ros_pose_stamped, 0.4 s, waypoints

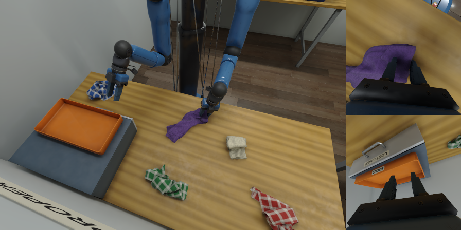R 339 -487 256, 43 -44 -79, 72 69 0, 40. L 379 -18 21, -4 -20 -98, 20 96 -21, 37. Base. Camera 900 -262 885, -54 5 -84, 16 99 -4
right_pose: {position: {x: 0.3390, y: -0.4868, z: 0.2563}, orientation: {x: 0.372, y: 0.869, z: -0.127, w: 0.301}}
right_gripper: {position: 0.0400}
left_pose: {position: {x: 0.3785, y: -0.0179, z: 0.0206}, orientation: {x: -0.101, y: -0.989, z: 0.103, w: 0.010}}
left_gripper: {position: 0.0368}
base: {forward: 0.0000, left: 0.0000, turn_left: 0.000}

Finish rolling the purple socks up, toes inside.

left_pose: {position: {x: 0.3775, y: -0.0230, z: 0.0188}, orientation: {x: -0.101, y: -0.989, z: 0.103, w: 0.010}}
left_gripper: {position: 0.0279}
base: {forward: 0.0000, left: -0.0001, turn_left: 0.000}
